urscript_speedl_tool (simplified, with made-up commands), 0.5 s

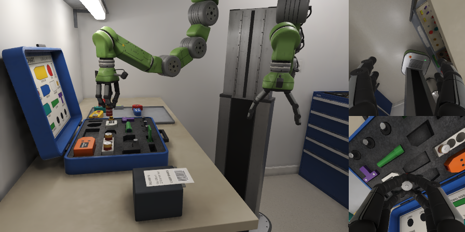R -260 212 946, 0 100 1, -34 1 -94, 0, tips 19 -5 146, 18 6 146, -18 6 146, -18 -6 146. L 337 199 769, 0 100 0, -93 0 37, 126, tips 18 74 147, 18 -74 147, -18 -74 147, -18 74 147. Base. Camera 1225, 1 26 97, 100 -3 0

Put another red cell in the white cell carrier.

right: speedl(in_tool([0.145, 0.224, 0.007, 0.01, -0.01, -0.90]), a=5)
right: rq_move(255)
right: set_thumb([0.000, 0.000, 0.000])
right: set_index([0.000, 0.000, 0.000])
right: set_middle([0.000, 0.000, 0.000])
right: set_ring([0.000, 0.000, 0.000])
left: speedl(in_tool([0.001, -0.001, 0.000, 0.00, 0.00, 0.00]), a=5)
left: rq_move(0)
left: set_thumb([0.000, 0.000, 0.000])
left: set_index([0.000, 0.000, 0.000])
left: set_middle([0.000, 0.000, 0.000])
left: set_ring([0.000, 0.000, 0.000])
set_base([0.000, 0.000, 0.000])
